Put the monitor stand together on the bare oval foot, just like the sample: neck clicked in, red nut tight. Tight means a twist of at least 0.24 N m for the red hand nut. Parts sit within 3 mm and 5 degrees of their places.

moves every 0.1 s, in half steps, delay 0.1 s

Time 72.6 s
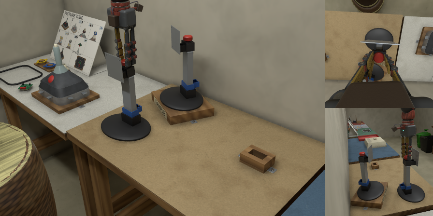C529 R464606538500600500423500564034e423478460

hold
R501496496500546500500
R501496496500592500500
R501496496500618500500
R501496498500620500500
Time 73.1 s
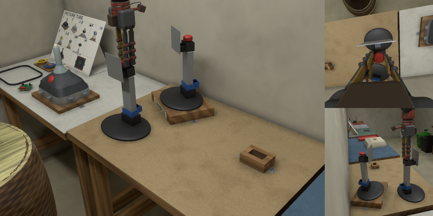C529 R464606538500600500454500589034e423479460

R501496498500620500500
R501496496500620500500
R501496496500620500500
R501496496500620500500
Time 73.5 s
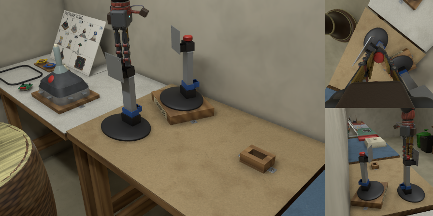C529 R464606538500600500535500594034e423479460

R501496496500620500500
R501496496500620500500
R501496496500620500500
R499496496500620500500
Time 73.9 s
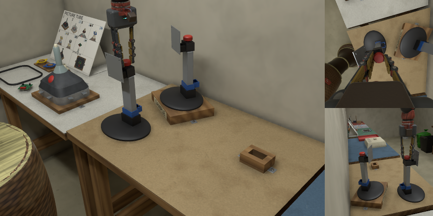C529 R464606538500600499593500537034e423479460

R499496496500620500500
R499496498500620500500
R501496498500620500500
R501496498500620500500
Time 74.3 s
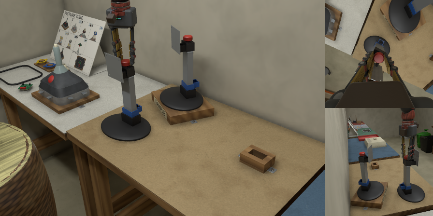C529 R464606538500600499590500456034e423479460

R501496496500620500500
R501496496500620500500
R501496496500622500500
R499496496500622500500
